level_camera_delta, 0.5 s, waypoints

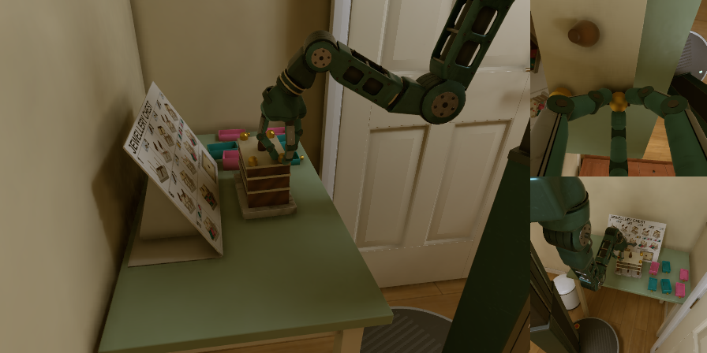R 37 379 773, 0 100 0, 97 0 -25, 19, tips 0 -18 153, 15 9 153, -16 9 153. Base. Camera 1331, 0 49 87, 100 1 0

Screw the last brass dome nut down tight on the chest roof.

R500500500499612499482t500515493i485491490m516491491 B500500500
